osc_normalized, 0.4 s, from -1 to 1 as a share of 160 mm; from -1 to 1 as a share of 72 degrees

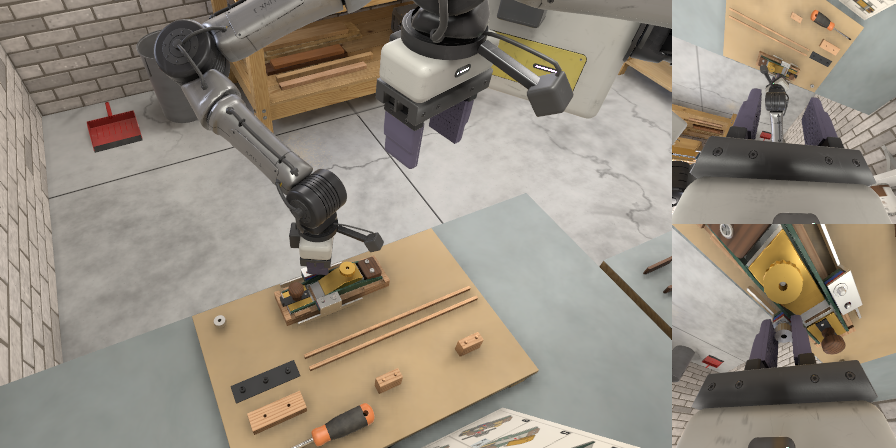R 376 -179 84, 0 -1 -100, 89 45 0, 20. L 439 -1 502, 0 0 -100, 93 -36 0, 52. Base. Camera 807 115 808, -56 -33 -76, -52 86 0

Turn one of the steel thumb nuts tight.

[0.004, 0.002, -0.001, 0.000, -0.005, -0.713, 0.82, 0.000, 0.000, 0.000, 0.000, 0.000, 0.000, -0.10, 0.000, 0.000, 0.000]
